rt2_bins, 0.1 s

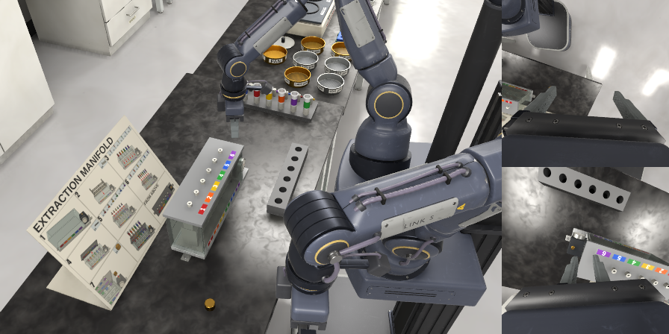R 458 -219 216, 0 0 -100, -14 99 0, 28. L 281 450 432, 0 0 -100, 0 100 0, 110. Base. Camera 334 807 1115, 5 -70 -71, -100 -8 0

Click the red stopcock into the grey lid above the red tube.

0 120 111 126 128 127 139 191 128 128 128 128 128 128 0 128 128 128
